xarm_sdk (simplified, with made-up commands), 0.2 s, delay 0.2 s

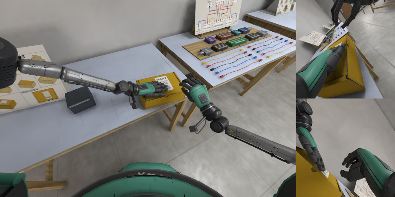R 486 -160 927, 84 35 -41, 29 34 89, 14, tips 15 32 124, 21 61 125, 4 61 125, -12 62 121, -28 64 109. L 488 -10 821, 14 -23 -96, -47 84 -27, 29, tips 56 -104 74, 27 -142 99, 3 -154 101, -18 -145 97, -40 -123 85. Base. Head 1 48. Camera 114 3 1326, 60 1 -80, 2 -100 0
right.set_servo_cartesian([486.2, -159.6, 926.9, 114.4, 10.9, 117.3])
right.set_gripper_position(127)
right.move_thumb(14.7, 31.8, 124.3)
right.move_index(21.2, 61.0, 125.0)
right.move_middle(4.2, 61.2, 125.5)
right.move_ring(-12.4, 62.0, 121.1)
right.move_little(-27.8, 64.1, 109.1)
left.set_servo_cartesian([488.1, -10.3, 820.6, -164.3, 0.2, -150.5])
left.set_gripper_position(260)
left.move_thumb(55.6, -103.9, 74.3)
left.move_index(26.6, -142.3, 98.6)
left.move_middle(3.3, -154.3, 101.0)
left.move_ring(-17.7, -145.0, 96.8)
left.move_little(-39.8, -123.3, 84.9)
base.move(0.0, 0.0, 0.0)
head.move(1.3, 48.4)

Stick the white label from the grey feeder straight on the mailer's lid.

right.set_servo_cartesian([486.6, -160.2, 926.1, 114.4, 10.9, 117.3])
right.set_gripper_position(122)
right.move_thumb(14.7, 32.5, 124.0)
right.move_index(21.2, 61.1, 125.0)
right.move_middle(4.2, 60.8, 124.6)
right.move_ring(-12.4, 62.1, 121.1)
right.move_little(-27.3, 63.4, 109.1)
left.set_servo_cartesian([487.5, -10.4, 807.7, -165.2, 0.0, -150.7])
left.set_gripper_position(266)
left.move_thumb(55.4, -103.7, 74.4)
left.move_index(26.6, -143.1, 96.9)
left.move_middle(5.9, -155.9, 98.7)
left.move_ring(-17.8, -145.6, 96.9)
base.move(0.0, -0.1, 0.0)
